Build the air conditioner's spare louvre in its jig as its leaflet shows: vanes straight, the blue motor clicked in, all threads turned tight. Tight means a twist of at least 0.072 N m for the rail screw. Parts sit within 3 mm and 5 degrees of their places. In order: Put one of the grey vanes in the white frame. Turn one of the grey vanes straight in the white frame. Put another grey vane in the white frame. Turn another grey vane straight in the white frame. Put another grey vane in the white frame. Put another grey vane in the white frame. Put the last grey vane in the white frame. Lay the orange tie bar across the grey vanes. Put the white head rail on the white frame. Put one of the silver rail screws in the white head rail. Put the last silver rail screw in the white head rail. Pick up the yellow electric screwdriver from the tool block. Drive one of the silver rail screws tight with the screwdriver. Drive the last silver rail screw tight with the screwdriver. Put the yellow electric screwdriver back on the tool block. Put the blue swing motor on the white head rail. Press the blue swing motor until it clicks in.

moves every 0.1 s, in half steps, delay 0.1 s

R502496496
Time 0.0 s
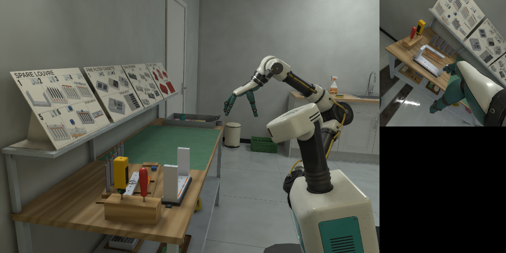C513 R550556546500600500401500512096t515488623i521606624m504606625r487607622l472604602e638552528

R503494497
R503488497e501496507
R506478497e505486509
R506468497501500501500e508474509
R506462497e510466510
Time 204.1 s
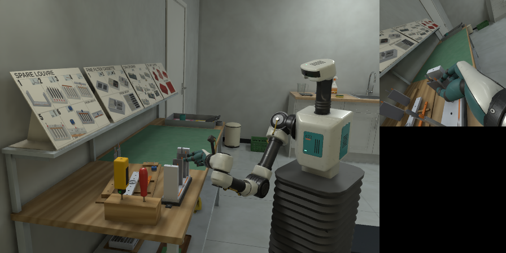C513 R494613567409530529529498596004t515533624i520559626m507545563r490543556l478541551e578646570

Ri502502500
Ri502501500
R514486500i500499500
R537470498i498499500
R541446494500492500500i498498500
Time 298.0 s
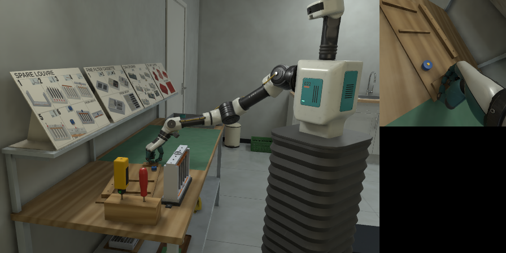C513 R451639617500600500413500451000t517534606i519554607m507543572r490540564l478539558e549569622

Rm500500497r500501498l501501498
Rm500500497
R504494499r500501499
R504488499
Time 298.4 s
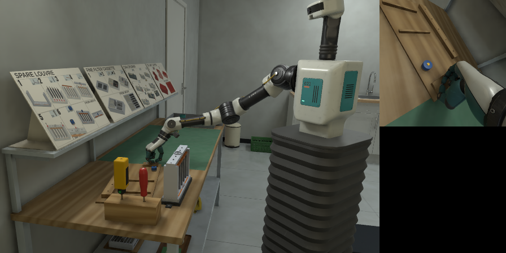C513 R451639617500600500413500451000t517535606i519554607m507544569r490541562l479540556e549569622

R503478500
R503470500
R503466494
R506454475
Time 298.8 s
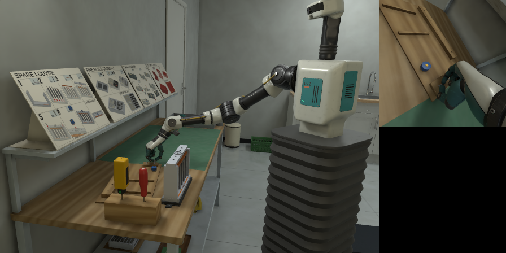C513 R451636617500600500413500451000t517535606i519554607m507544568r490541561l479540556e550568625

R507444452501500499500
R509440425500502497500
R512446406502502496500
R515448394502502496500
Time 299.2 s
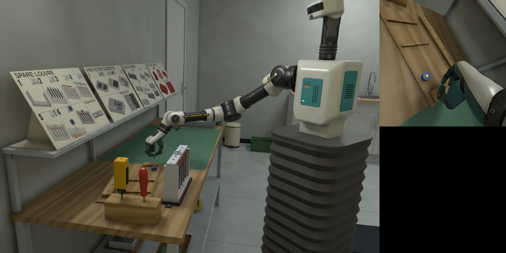C513 R452625607501600500413501452000t517535606i519554607m507544568r490541561l479540556e552569627

R518448392501504499500
R521446394500506500500
R524446394500506500500
R525446396
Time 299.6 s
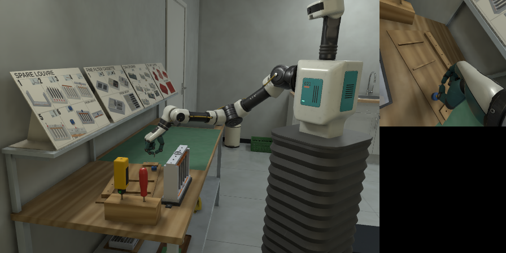C513 R455617588502600501411502454000t517535606i519554607m507544568r490541561l479540556e552574622

R527446397500504500500
R531446399500506500500
R532446398500506500500
R535446398500506500500
